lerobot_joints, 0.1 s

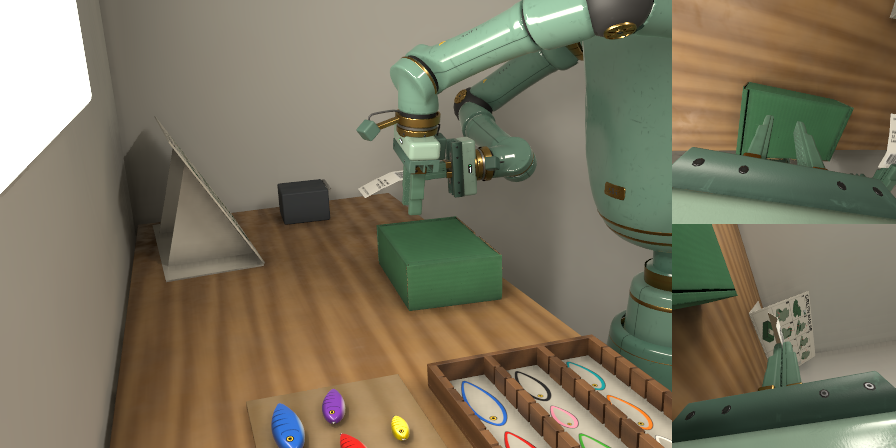R joints 50 49 -95 128 -11 -111 46, 465 -201 151, 99 -10 -3, 4 1 100, 0. L joints 110 13 -119 74 136 -71 65, 560 46 162, 4 -18 -98, -10 -98 17, 30. Torso joints 339. Base. Camera 939 1110 466, -22 -93 -28, -97 25 -7
{"right_j1.pos": 50.5, "right_j2.pos": 48.6, "right_j3.pos": -95.2, "right_j4.pos": 128.1, "right_j5.pos": -11.0, "right_j6.pos": -111.5, "right_j7.pos": 46.1, "right_grip.pos": 0, "left_j1.pos": 110.4, "left_j2.pos": 13.1, "left_j3.pos": -119.2, "left_j4.pos": 73.9, "left_j5.pos": 135.5, "left_j6.pos": -70.6, "left_j7.pos": 65.3, "left_grip.pos": 27, "t1.pos": 339.2, "forward.pos": 0.0, "left.pos": 0.0, "turn_left.pos": 0.0}

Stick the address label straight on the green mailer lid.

{"right_j1.pos": 47.7, "right_j2.pos": 39.0, "right_j3.pos": -93.9, "right_j4.pos": 125.3, "right_j5.pos": -10.1, "right_j6.pos": -118.0, "right_j7.pos": 44.3, "right_grip.pos": 0, "left_j1.pos": 110.4, "left_j2.pos": 13.1, "left_j3.pos": -119.2, "left_j4.pos": 74.0, "left_j5.pos": 135.5, "left_j6.pos": -70.5, "left_j7.pos": 65.3, "left_grip.pos": 27, "t1.pos": 339.1, "forward.pos": 0.0, "left.pos": 0.1, "turn_left.pos": 0.0}
